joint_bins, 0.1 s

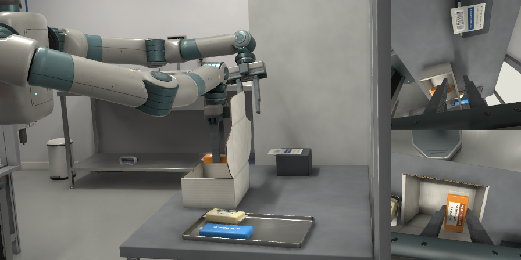R joints 70 -12 -76 63 64 -96 82, 607 186 971, 0 -1 -100, 20 98 -1, 51. L joints 78 49 -73 70 107 -83 -86, 714 344 1087, 4 -49 -87, 97 -20 16, 40. Torso joints 831. Base. Camera 687 -1629 1366, -8 98 -17, 100 7 -6

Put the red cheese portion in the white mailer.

125 128 124 124 127 135 126 92 128 128 128 128 128 128 128 80 128 128 128 128
